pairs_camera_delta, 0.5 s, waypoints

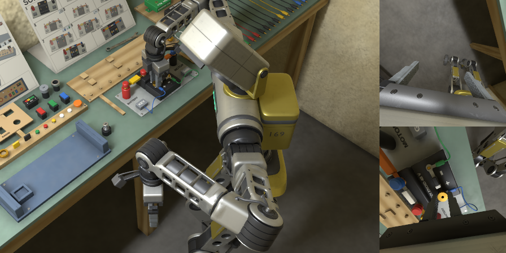R -124 -167 1901, -3 65 76, 59 63 -51, 24. L -93 198 1350, -4 64 76, -5 -77 64, 110. Base. Camera 2279, 4 -64 -76

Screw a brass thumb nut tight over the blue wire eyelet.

R: position x=+0 y=+0 z=+0 rotation rx=-2.2 ry=+38.3 rz=+45.5 grip=-23 | L: position x=+0 y=+0 z=+0
